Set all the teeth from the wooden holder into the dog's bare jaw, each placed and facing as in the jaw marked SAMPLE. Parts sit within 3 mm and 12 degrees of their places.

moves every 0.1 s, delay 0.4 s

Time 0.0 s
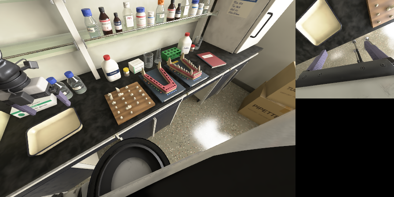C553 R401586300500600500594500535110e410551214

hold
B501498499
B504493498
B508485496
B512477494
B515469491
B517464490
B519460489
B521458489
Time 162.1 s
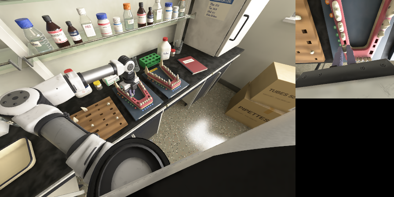C553 R468630354499600500567501574012e410561287

R500508500
R500508500
R500507499
R500506499
R499504499
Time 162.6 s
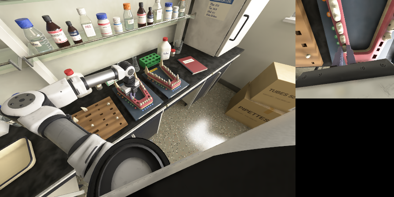C553 R468638354500600500567500574012e410565287

hold
hold
hold
R500501499499500501518
hold
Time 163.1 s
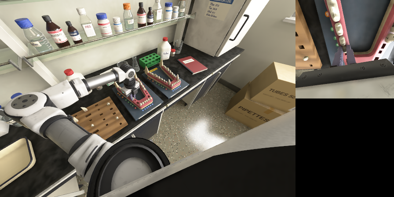C553 R468640354501600500567500574012e410567287

hold
hold
R499500500500500500500
hold
R500500500
hold
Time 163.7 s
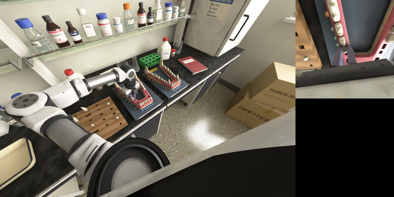C553 R468641354500600499567501574028e410567288

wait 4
R501499500
hold
hold
hold
R500492500
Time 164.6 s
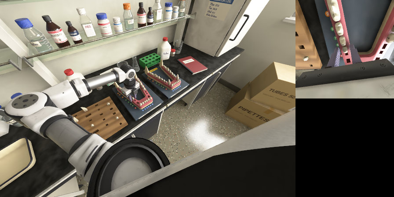C553 R468641354500600500567500574030e410566288

R500484500
R499476500
R498476500500498500500
R492482499500493500500
R484492498500486500500
R474498497500477500500
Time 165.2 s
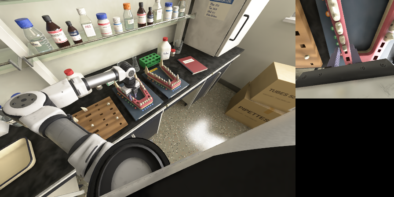C553 R469635354500600500567500574030e410564287

R468500496500471500500
R464500495500468500500
R464500495500467499500
R463500495500466500500
R463500495500466500500
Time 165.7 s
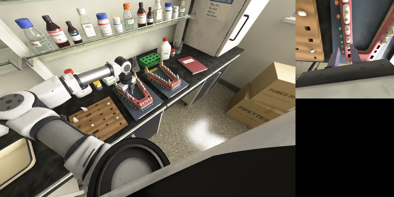C553 R459630353500600500543500590030e408560280

R463500495500467500500
R463501495500467500500
R464506495499467500500
R466513495500468500500
R471520496500474500500
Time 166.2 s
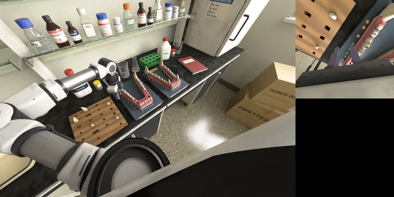C553 R443630350500600500492500600030e404559269

R478523497500481500500
R488520499500490500500
R495515500500496500500
R500508500
hold
